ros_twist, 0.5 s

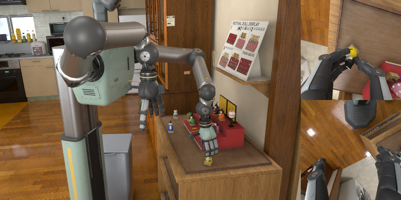R 337 -187 369, 0 0 -100, 0 100 0, 126, tips 0 -75 145, 23 74 147, 0 74 147, -23 74 147. L 500 158 71, 11 2 -99, -62 78 -5, 16, tips 0 16 144, 23 -10 146, 0 -18 148, -23 -11 146. Base. Camera 675 -1021 727, -35 88 -30, 93 36 -4

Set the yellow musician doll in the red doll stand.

right_twist: {linear: {x: 0.000, y: -0.001, z: 0.000}, angular: {x: 0.00, y: 0.00, z: 0.00}}
right_gripper: {position: 0.126}
right_thumb: {thumb_x: 0.000, thumb_y: 0.000, thumb_z: 0.000}
right_index: {index_x: 0.000, index_y: 0.000, index_z: 0.000}
right_middle: {middle_x: 0.000, middle_y: 0.000, middle_z: 0.000}
right_ring: {ring_x: 0.000, ring_y: 0.000, ring_z: 0.000}
left_twist: {linear: {x: -0.119, y: 0.048, z: 0.066}, angular: {x: 0.05, y: 0.01, z: -0.26}}
left_gripper: {position: 0.001}
left_thumb: {thumb_x: 0.000, thumb_y: 0.000, thumb_z: 0.000}
left_index: {index_x: 0.000, index_y: 0.000, index_z: 0.000}
left_middle: {middle_x: 0.000, middle_y: 0.000, middle_z: 0.000}
left_ring: {ring_x: 0.000, ring_y: 0.000, ring_z: 0.000}
cmd_vel: {linear: {x: 0.000, y: 0.000}, angular: {z: 0.000}}
